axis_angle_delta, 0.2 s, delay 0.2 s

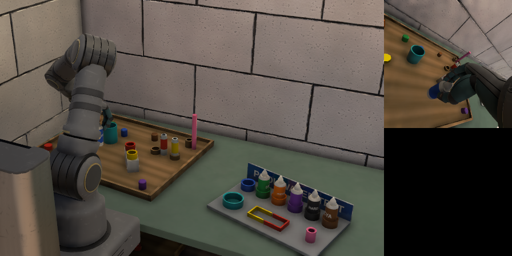R 455 206 994, 0 2 -100, 79 -62 -1, 24, tips 13 21 104, 20 58 105, 5 58 105. Base. Camera -744 -634 1692, 82 36 -44, 41 -91 2

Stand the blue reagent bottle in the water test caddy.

position: 1.4 -11.7 1.3; rotation: 0.25 -0.05 -0.97 2.1; gripper: 1.0; thumb: 0.1 1.0 -0.3; index: -0.1 -0.5 -0.1; middle: 0.0 -0.5 -0.2
base: 0.0 0.0 0.0
